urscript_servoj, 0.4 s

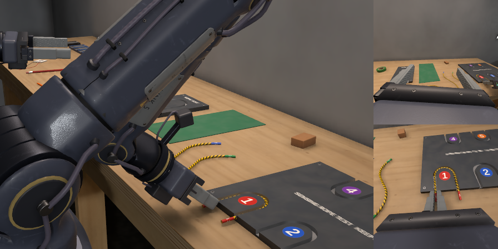R joints -7 51 27 141 50 -74 146, 398 -80 877, 75 -4 -66, -5 -100 0, 6. L joints 75 -8 -5 144 80 86 23, 303 334 1088, 96 -29 -7, -29 -96 -2, 110. Torso joints 508. Camera -56 -727 1282, 51 80 -32, 84 -54 0
servoj([-0.1268, 0.8949, 0.4687, 2.4632, 0.8720, -1.2896, 2.5493]) # right
rq_move(242) # right
servoj([1.3015, -0.1328, -0.0914, 2.5116, 1.3954, 1.4923, 0.3996]) # left
rq_move(0) # left
set_torso([0.508])

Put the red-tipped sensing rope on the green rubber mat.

servoj([-0.1270, 0.8646, 0.4838, 2.4720, 0.8923, -1.2765, 2.5408]) # right
rq_move(254) # right
